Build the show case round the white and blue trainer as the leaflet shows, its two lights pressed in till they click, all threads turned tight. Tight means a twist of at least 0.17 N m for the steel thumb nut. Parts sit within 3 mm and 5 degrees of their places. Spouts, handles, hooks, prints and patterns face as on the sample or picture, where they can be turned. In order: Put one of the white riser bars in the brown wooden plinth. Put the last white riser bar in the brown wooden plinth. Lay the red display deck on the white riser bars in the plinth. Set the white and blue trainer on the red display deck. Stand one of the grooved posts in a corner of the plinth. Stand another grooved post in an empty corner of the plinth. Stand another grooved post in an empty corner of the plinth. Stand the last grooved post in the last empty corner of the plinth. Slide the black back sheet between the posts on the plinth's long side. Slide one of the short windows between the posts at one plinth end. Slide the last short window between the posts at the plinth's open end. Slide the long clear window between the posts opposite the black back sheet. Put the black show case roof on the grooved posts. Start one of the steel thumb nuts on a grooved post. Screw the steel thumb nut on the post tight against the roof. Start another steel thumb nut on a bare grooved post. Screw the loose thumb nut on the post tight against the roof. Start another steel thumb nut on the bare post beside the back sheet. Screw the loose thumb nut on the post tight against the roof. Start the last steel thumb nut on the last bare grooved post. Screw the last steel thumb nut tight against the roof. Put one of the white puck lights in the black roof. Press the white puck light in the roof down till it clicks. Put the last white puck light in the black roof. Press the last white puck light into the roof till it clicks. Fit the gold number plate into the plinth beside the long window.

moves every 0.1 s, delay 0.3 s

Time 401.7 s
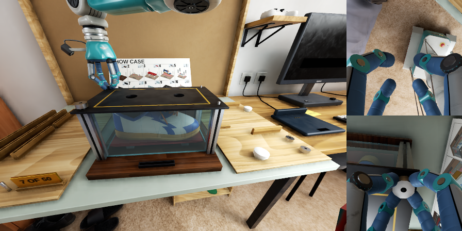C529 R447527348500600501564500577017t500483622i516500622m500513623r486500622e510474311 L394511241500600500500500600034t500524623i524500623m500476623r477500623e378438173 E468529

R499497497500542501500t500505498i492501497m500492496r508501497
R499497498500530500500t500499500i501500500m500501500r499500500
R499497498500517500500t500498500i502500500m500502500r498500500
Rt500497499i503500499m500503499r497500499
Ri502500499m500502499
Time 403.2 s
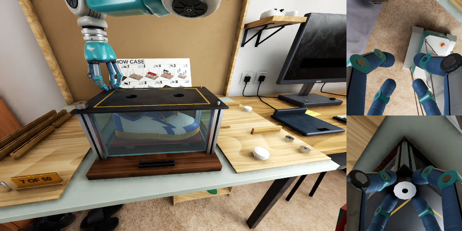C529 R446527347499600500599501511030t500479623i522500622m500522623r479500622e510475311 L394511241500600500500500600034t500524623i524500623m500476623r477500623e378438173 E468529

R501499499500445500500
R500499499500445500500
R500499499500445500500
R501498499500446500500
R501498499500445500500
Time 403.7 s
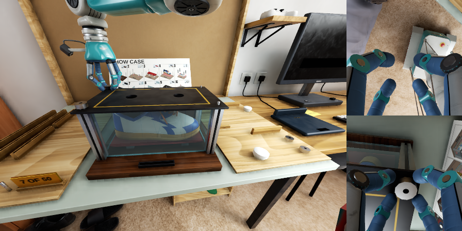C529 R447527347499600500546500589032t500478623i523500623m500523623r478500623e510474312 L394511241500600500500500600034t500524623i524500623m500476623r477500623e378438173 E468529

R500498500500445500500
R500498499500445501500e500498501
R500498499500445501500
R502499500500446500500
R501499499500446500500
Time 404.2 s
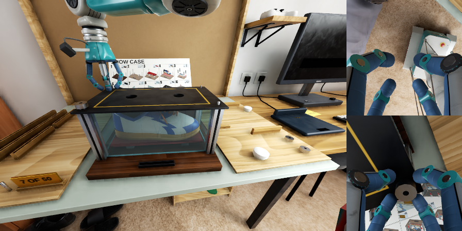C529 R447527347500600500447500585032t500478623i523500623m500523623r478500623e509475311 L394511241500600500500500600034t500524623i524500623m500476623r477500623e378438173 E468529

R500498499501446500500
R501498499501446500500
R501499499500445500500
R500499500500446500500
R500498499500446500500
